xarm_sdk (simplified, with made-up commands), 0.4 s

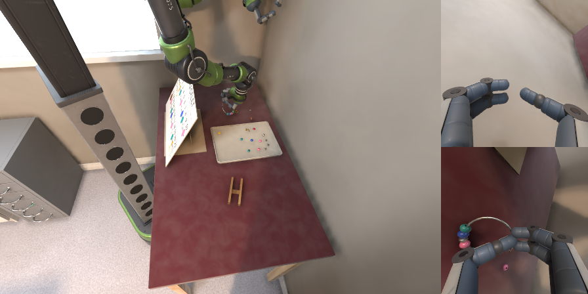R 470 -82 52, -5 70 -71, 3 71 70, 0, tips 0 -5 128, 12 5 130, -12 4 130. L 614 -195 477, 10 -99 -12, -43 7 -90, 16, tips 0 17 129, 12 -16 130, -12 -16 130. Base. Camera -137 -724 732, 43 47 -77, 76 -65 2
right.set_servo_cartesian([470.1, -82.4, 52.0, 135.3, -3.2, -178.9])
right.set_gripper_position(0)
right.move_thumb(0.0, -5.1, 127.6)
right.move_index(11.5, 4.5, 130.2)
right.move_middle(-11.5, 4.4, 130.4)
left.set_servo_cartesian([613.8, -194.9, 477.0, -97.8, -25.0, -170.7])
left.set_gripper_position(105)
left.move_thumb(0.0, 16.7, 129.1)
left.move_index(11.5, -16.2, 130.5)
left.move_middle(-11.5, -15.9, 130.4)
base.move(0.0, 0.0, 0.0)

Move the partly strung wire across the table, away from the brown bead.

right.set_servo_cartesian([473.1, -101.0, 71.2, 116.4, -4.6, -178.4])
right.move_thumb(0.0, -3.5, 127.1)
right.move_index(11.5, 3.1, 128.9)
right.move_middle(-11.5, 1.9, 129.1)
left.set_servo_cartesian([614.0, -194.9, 476.8, -97.8, -24.9, -170.7])
left.set_gripper_position(106)
left.move_thumb(0.0, 16.8, 129.1)
left.move_index(11.5, -16.3, 130.4)
left.move_middle(-11.5, -16.0, 130.4)
